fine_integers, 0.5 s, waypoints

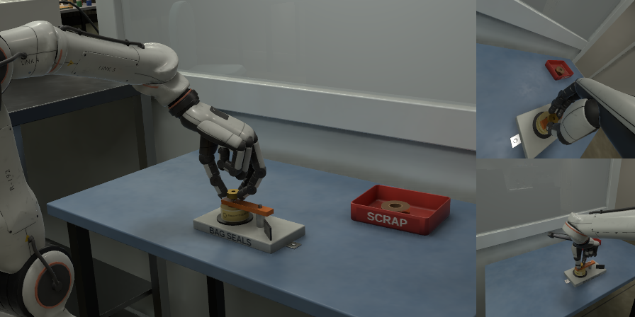R 518 -4 88, 1 1 -100, 66 -75 0, 18, tips 22 47 176, 34 87 177, 8 87 177, -14 61 79, -31 60 72. Base. Camera -379 -959 569, 66 69 -30, 71 -70 -5
51790,-414,8755,-29410,-11000,-215,1819,2180,4728,17611,3383,8667,17738,830,8685,17737,-1401,6121,7931,-3118,5972,7223,0,0,0

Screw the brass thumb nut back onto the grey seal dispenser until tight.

51865,-505,8574,-31046,4726,-41,341,2273,6781,16931,3192,7754,17441,807,7679,17348,-1418,6157,7900,-3066,5969,7227,-7,-4,-1
